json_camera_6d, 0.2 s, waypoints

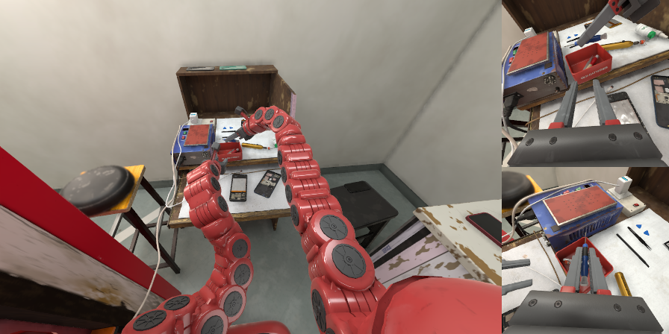R -105 -133 788, -69 20 70, 48 -59 65, 12. L -128 -29 720, 5 -25 97, 99 17 -1, 30. Camera 589, 0 -74 -68
{"right": {"position": [-0.105, -0.133, 0.788], "rotation": [-0.539, -0.784, -0.308, 0.484, -0.588, 0.648], "gripper": 0.012}, "left": {"position": [-0.128, -0.029, 0.720], "rotation": [0.163, -0.954, -0.251, 0.985, 0.171, -0.011], "gripper": 0.030}}

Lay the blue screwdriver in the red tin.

{"right": {"position": [-0.105, -0.121, 0.797], "rotation": [-0.539, -0.781, -0.314, 0.484, -0.593, 0.644], "gripper": 0.009}, "left": {"position": [-0.127, -0.029, 0.720], "rotation": [0.163, -0.954, -0.252, 0.985, 0.171, -0.011], "gripper": 0.030}}
